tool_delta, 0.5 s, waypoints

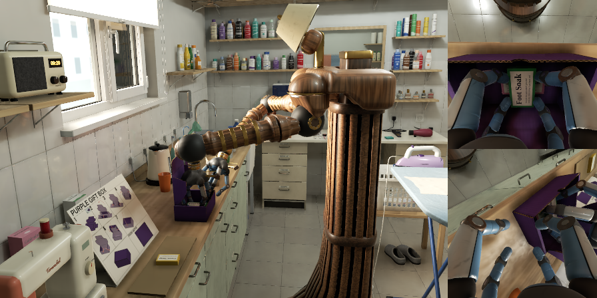R -93 687 1960, -37 75 -55, -89 -46 -3, 78, tips 0 -49 179, 50 0 179, 0 49 179, -49 0 179. L -155 706 1810, 0 100 0, 58 0 -81, 73, tips 0 47 178, 46 -5 177, 3 -46 177, -45 3 177. Base. Camera 1631, -1 23 97, 100 3 0

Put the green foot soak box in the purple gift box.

R496498503501497498499t500500500i492493499m500500500r500500500 L500500512500500501504t500503500i502500500m500497500r497500500 B499500500
